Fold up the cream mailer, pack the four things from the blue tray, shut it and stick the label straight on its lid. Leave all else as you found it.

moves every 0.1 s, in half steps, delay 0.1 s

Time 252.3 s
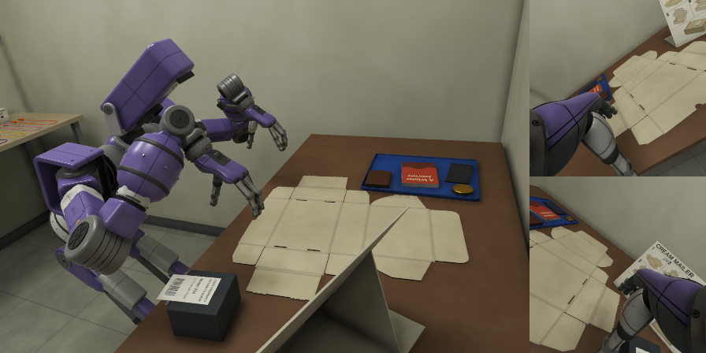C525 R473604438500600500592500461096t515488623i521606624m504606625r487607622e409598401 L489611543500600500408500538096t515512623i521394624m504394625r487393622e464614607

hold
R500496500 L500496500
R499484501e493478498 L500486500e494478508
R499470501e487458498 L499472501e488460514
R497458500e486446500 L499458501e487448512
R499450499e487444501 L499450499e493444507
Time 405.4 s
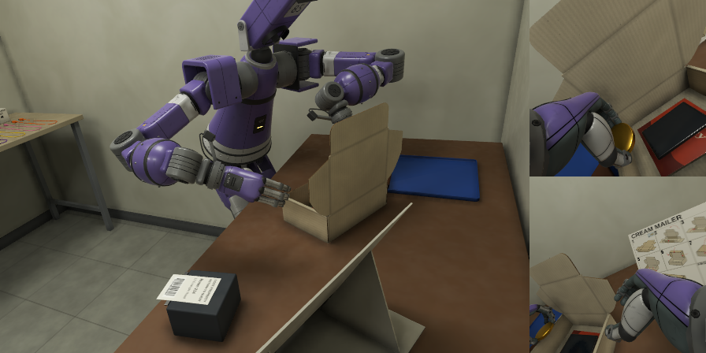C525 R496602451565554554564500423045t515517624i521577626m504577625r487577622e398586498 L554620504503600498436503577049t515488624i521425626m504424626r488431622e599563574

L404504423e423508400
L411510428e424508415
L429528441499500501500
L451550455
L476570476
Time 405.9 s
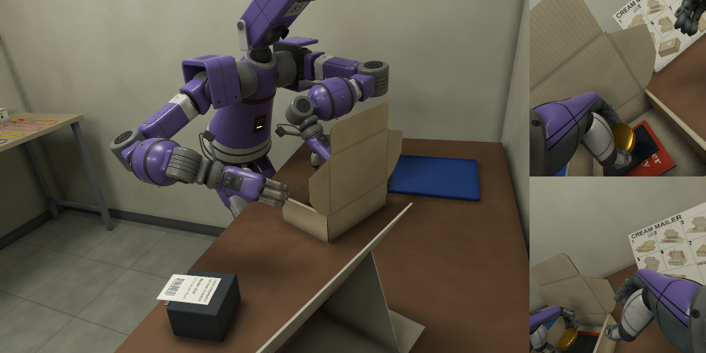C525 R496602451565554554564500423045t515517624i521577626m504577625r487577622e398586498 L531624486502600498435503576049t515488624i521425626m504424626r488431622e579567548

L495574491
L503558500e499526504
L503536503
L501516501
hold
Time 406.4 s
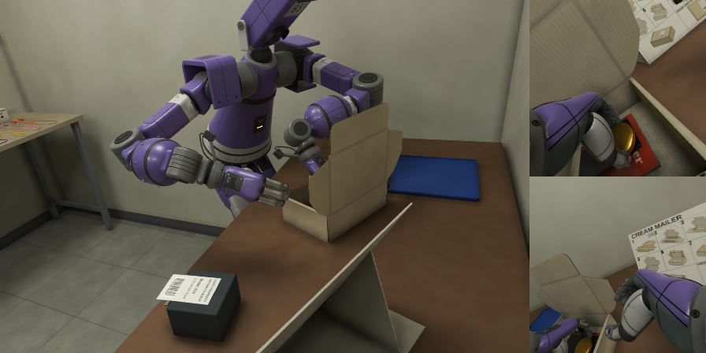C525 R496602451565554553564500423045t515517624i521577626m504577625r487577622e398586498 L529638484502600498436503576049t515488624i521425626m504424626r488431622e574575546

hold
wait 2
Lt500480497i500513498
L500504500
L500508500
L499508499
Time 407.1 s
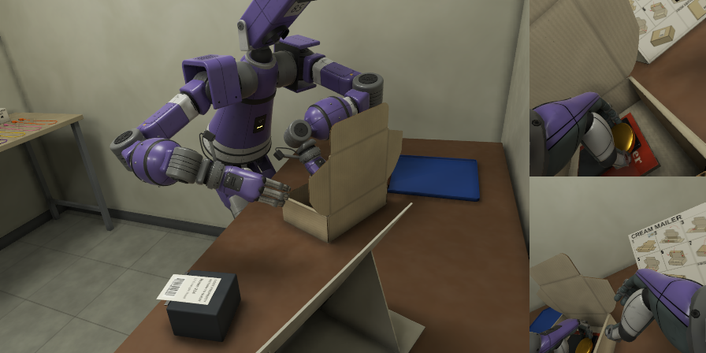C525 R496602451565554554564500423045t515517624i521577626m504577625r487577622e398586498 L530639484502600498436503576049t514488624i522425626m504424626r488431622e574576546

L499508499501502501500t501481498i499512498m500507498
hold
L500500500500500500500
hold
hold
hold
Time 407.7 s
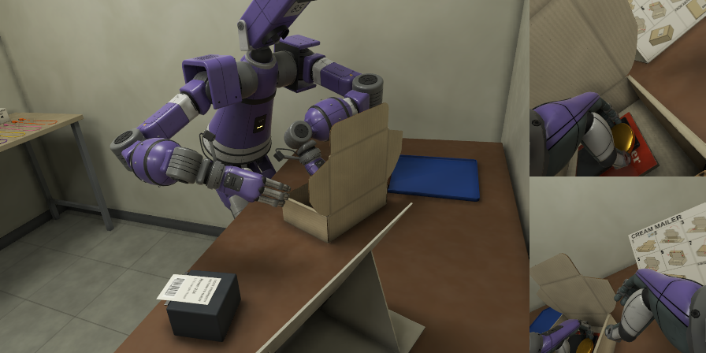C525 R496602451565554554564500423045t515517624i521577626m504577625r487577622e398586498 L529639484502600498436503577049t513488624i521425626m504424626r488431622e574576546

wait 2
L501500501t502485499i499509499m501505499
L501498501t501495500i500503500m500502500
Lt500501500i500499500m500499500r500499500
L500490500t499501500m500499500r500498500
L500458500t499502500i500498500m500498500r500497500
L501424501t500502500i500498500m500497500r500497500
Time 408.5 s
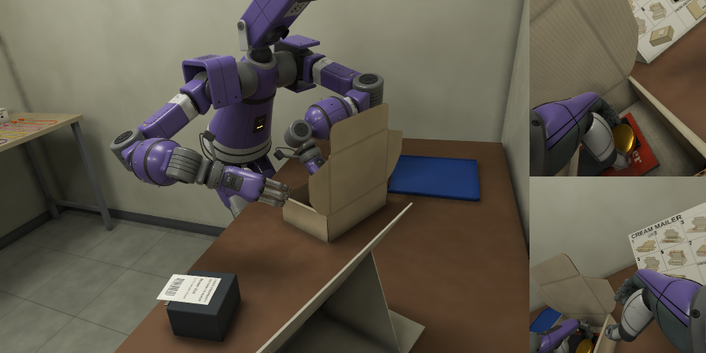C525 R496602451565554554564500423045t515517624i521577626m504577625r487577622e398586498 L529638484502600498436503577052t513490625i521423626m504422626r488429622e574576546

L508408511t501505500i500491500m500493500r500490500e518448505
L519412526501502499500t501509499i500487499m500489499r500483500e529448516
L546438548503518500500t501512499i500484499m500485499r500483501e565458554
L571472568501538501500t501514500i500484500m500484500r500481500e596472597
L588492582500550500500t501516498i500488500m500483500r500483499e609480634
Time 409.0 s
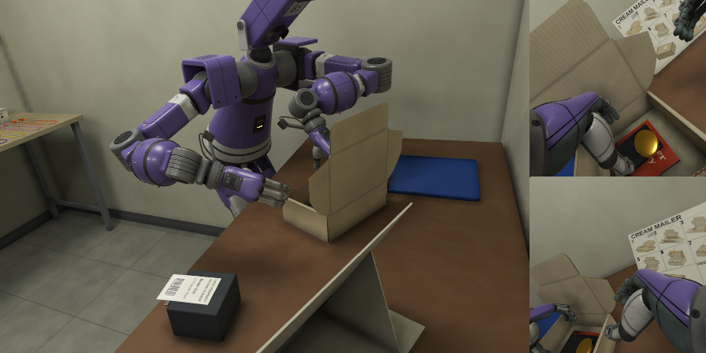C525 R496602451565554554564500423045t515517624i521577626m504577625r487577622e398586498 L536618491502600498443503582080t514501624i521406626m504407625r488410623e582565551

L588502585500554500500t501512497i500488497m500486499r500485497e593488652
L586504581501556501500t500506498m500492498r500489498e576488666
L588506582501556501500r500494499
L590506582501556501500
L589504581501556501500
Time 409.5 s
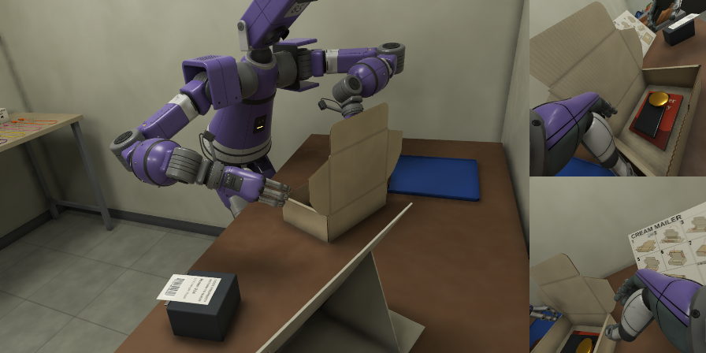C525 R496602451565554553564500423045t515517624i521577626m504577625r487577622e398586498 L562618516501600498495502600096t515515622i521394624m504391624r487390620e606561601

L583504575501552501500e497480636
L579504571500548500500e488480609
L565524556500540500500
L546556539500528500500
L526558522500516500500
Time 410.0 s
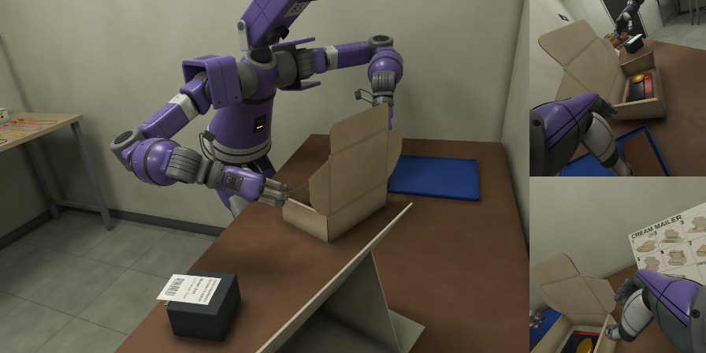C525 R496602451565554553564500423045t515517624i521577626m504577625r487577622e398586498 L580624532499600497534503594096t515516622i521394624m504391624r487390620e604559626

L511530509
hold
L500500500
Lt500499500i500498499r500501500
L500516500t500503498i500491496m500497498r500497498
L500542503503500500500
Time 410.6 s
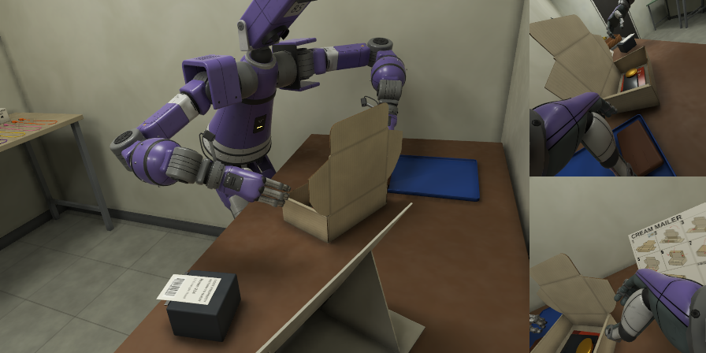C525 R496602451565554554564500423045t515517624i521577626m504577625r487577622e398586498 L581628533499600497537503593096t515515622i521394624m504391624r488390620e604561627

L500558506
L499558504i500497498
L499552504
L499544501
L500528500
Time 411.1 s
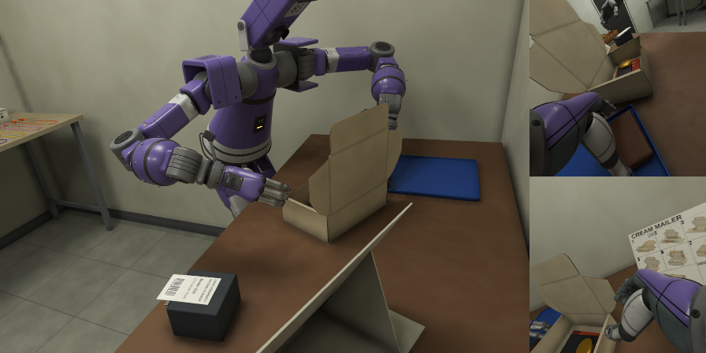C525 R496602451565554553564500423045t515517624i521577626m504577625r487577622e398586498 L581641534499600499537502593096t515518620i521388622m504388622r487387618e604565624

hold
hold
Li500495497
L500502503i500495496
L503504506i500496497
L503506509
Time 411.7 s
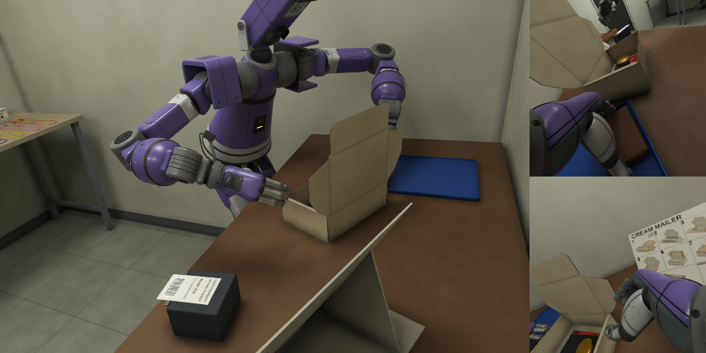C525 R496602451565554553564500423045t515517624i521577626m504577625r487577622e398586498 L581644535499600498537502593096t515519620i521388622m504388622r487387618e604566623

L503506509
L503506509i501496497
L504506507i501496496
L504506507i501495496
L503506509i500501499
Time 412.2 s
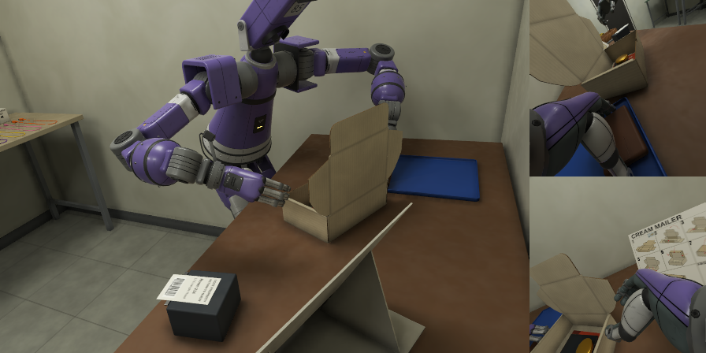C525 R496602451565554554564500423045t515517624i521577626m504577625r487577622e398586498 L582646537499600498537502593096t515519620i521386621m504388622r487387618e604567625

L503506509i500503501
L503508509i499504502
L503506509t501496501i499500500
L503506511t501493502i500501500m500503500
L504506510i500501500m500503501
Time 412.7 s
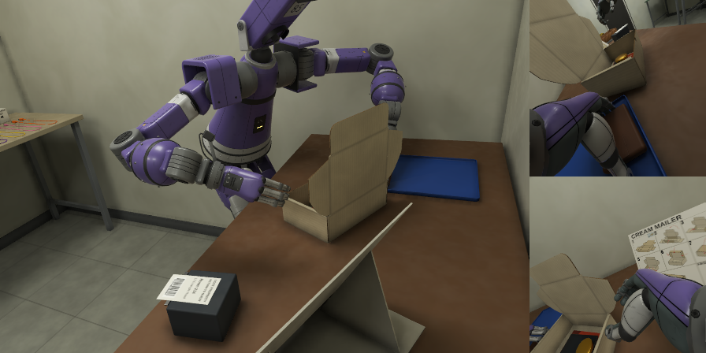C525 R496602451565554554564500423045t515517624i521577626m504577625r487577622e398586498 L582646538500600498537502593096t514518620i521387620m504386621r487387618e604567626

L503506506499502501500t501493503i500502501
Lt501492503i500503501m500502501
L500508503499500501500
Lt500494501
Lt500496501i500499500
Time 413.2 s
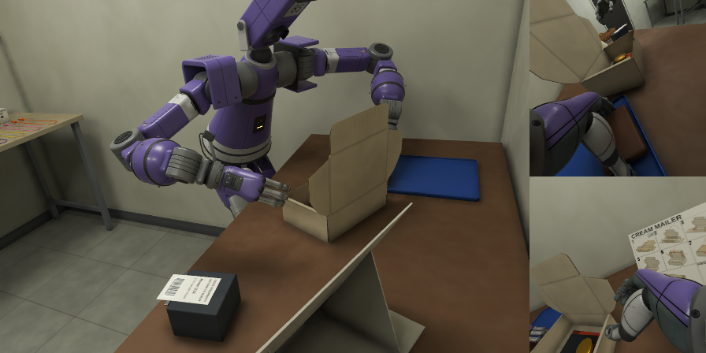C525 R496602451565554554564500423045t515517624i521577626m504577625r487577622e398586498 L583646539500600499537501593096t515513622i521390621m504389622r487387618e604566627

Lt500498501r500503501
L499508499t500489503i500503501m500503501r500504502
L499508496497500503500t501477504i500510503m500507502r500504502
L497510494t501471504i500513504m500508502
L496510490496500501500
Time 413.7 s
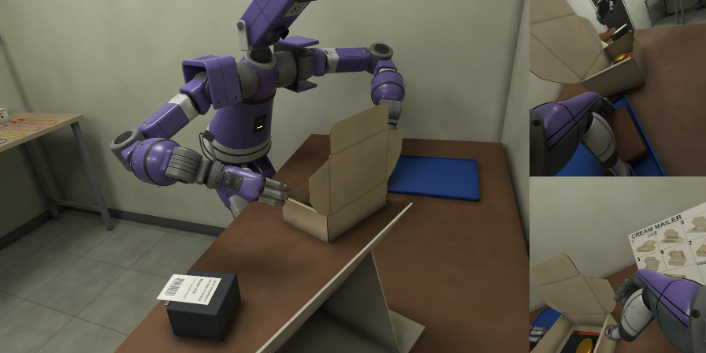C525 R496602451565554554564500423045t515517624i521577626m504577625r487577622e398586498 L583646539499600499537501593096t515513622i521394622m504391622r488391620e604567627

Lt501467505i499512504m500511503r500505501
Lt501466505i499515505m500511503r500507501
Lt501466504r500508501
L499514499497500503500r500506502
Lr500506502
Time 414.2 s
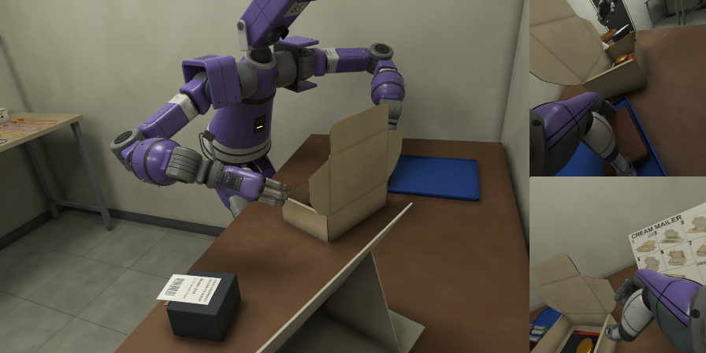C525 R496602451565554553564500423045t515517624i521577626m504577625r487577622e398586498 L582645538499600498537502593096t515509624i521396625m504397625r487396621e604567626

hold
hold
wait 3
L499486501
L499454501
L500416497
